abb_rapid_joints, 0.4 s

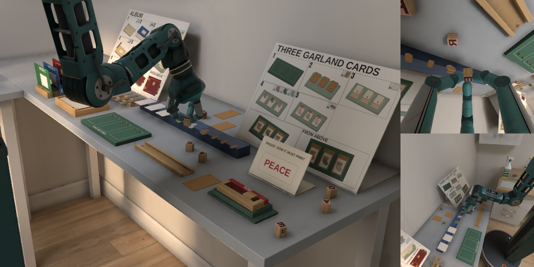R joints -25 4 106 -24 -96 -74, 445 161 936, 27 40 -88, -24 91 34, 13, tips 0 -16 152, 17 10 152, -7 4 147. Torso joints 811. Base. Camera -149 -966 1406, 45 81 -38, 87 -49 0
MoveAbsJ [-25.2,3.7,105.9,-24.3,-95.8,-74.1], vmax, fine, tool0;
g_MoveTo 12.5;
Set_thumb [0.0,-16.3,151.8];
Set_index [17.1,9.9,151.7];
Set_middle [-6.6,3.8,147.0];
Set_torso [811.0];
Set_base [0.0,0.0,0.0];

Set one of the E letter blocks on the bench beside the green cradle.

MoveAbsJ [-16.8,0.4,110.3,-15.4,-103.6,-40.2], vmax, fine, tool0;
g_MoveTo 0.0;
Set_thumb [0.0,-5.9,147.0];
Set_index [4.1,2.4,144.7];
Set_middle [-5.3,2.8,146.5];
